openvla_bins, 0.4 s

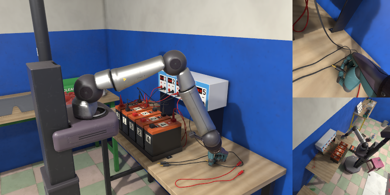R 327 327 1159, -3 93 36, 65 -26 71, 0, tips 18 36 105, 19 56 108, 7 45 63, -10 42 56, -22 42 51. Base. Camera 1502, -2 -95 -32

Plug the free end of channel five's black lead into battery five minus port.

130 61 110 123 124 123 0 128 128 128 128 128 128 128 128 128 128 128 128 128 128 128 128 128 128
